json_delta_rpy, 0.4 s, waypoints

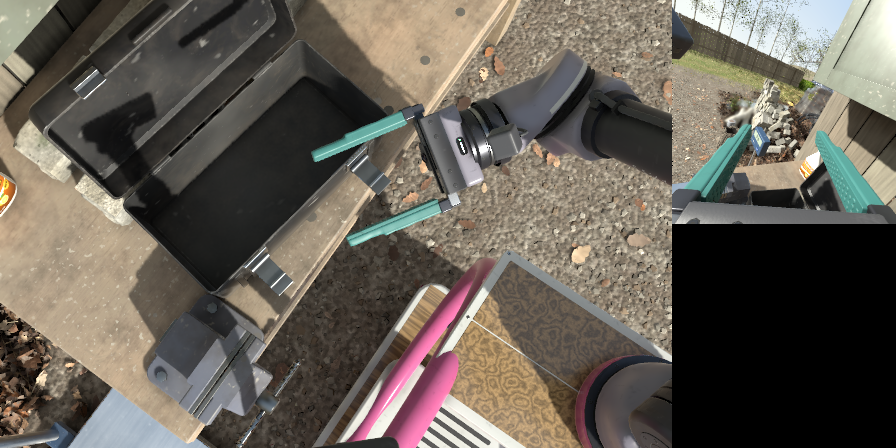R 167 391 476, -84 54 -7, 49 81 32, 80. Camera 8 289 1135, 19 13 -97, 57 -82 0

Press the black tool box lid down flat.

{"arm": {"position": {"x": 6.6, "y": 16.8, "z": -5.0}, "rotation": {"roll": -0.2, "pitch": -3.2, "yaw": -0.5}}}
